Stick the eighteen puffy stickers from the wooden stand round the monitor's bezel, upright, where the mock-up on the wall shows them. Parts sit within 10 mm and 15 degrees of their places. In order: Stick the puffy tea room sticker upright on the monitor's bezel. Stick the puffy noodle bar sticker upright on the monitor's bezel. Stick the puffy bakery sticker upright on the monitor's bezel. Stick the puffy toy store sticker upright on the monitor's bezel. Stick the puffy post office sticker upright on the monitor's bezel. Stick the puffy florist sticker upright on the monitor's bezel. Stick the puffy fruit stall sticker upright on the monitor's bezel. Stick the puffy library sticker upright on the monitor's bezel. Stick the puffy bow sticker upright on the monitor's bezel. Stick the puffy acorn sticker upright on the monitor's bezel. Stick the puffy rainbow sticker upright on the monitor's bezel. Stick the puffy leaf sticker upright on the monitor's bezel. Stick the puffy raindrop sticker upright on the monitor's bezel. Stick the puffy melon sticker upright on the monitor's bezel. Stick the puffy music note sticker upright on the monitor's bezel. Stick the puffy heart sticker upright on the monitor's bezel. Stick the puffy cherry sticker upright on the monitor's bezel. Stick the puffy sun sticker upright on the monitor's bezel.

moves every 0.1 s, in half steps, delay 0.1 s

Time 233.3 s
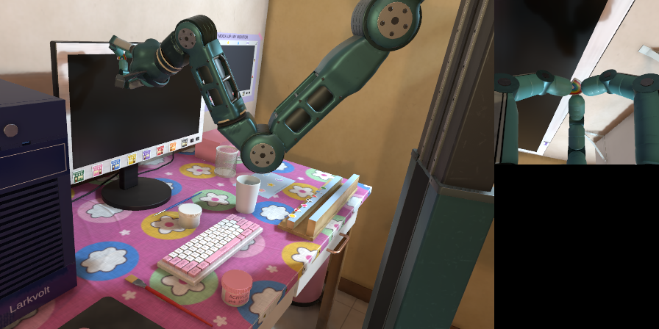C522 R425527470420500560506400507013t500485636i513507637m488507637e511562437

R459492515514486492500
R480498510507492495500
R495498503
hold
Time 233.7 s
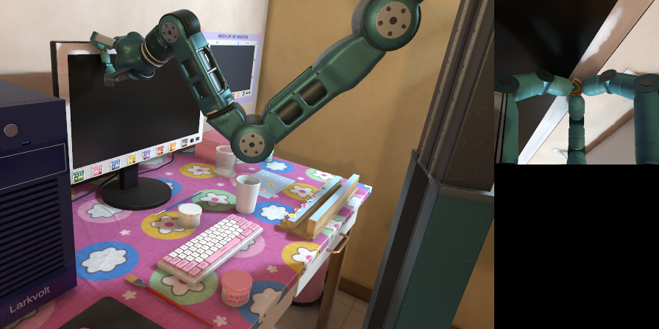C522 R417526472415499553501400499013t500485636i513507637m488507637e509560439

Ri498498498m502498499
R500500500
R498500502
R495500503
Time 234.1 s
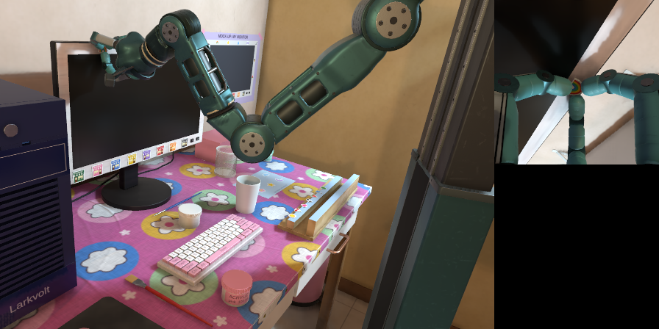C522 R418525472415499553501400499013t500485636i513507636m488507637e509559439

R495500503
hold
hold
hold
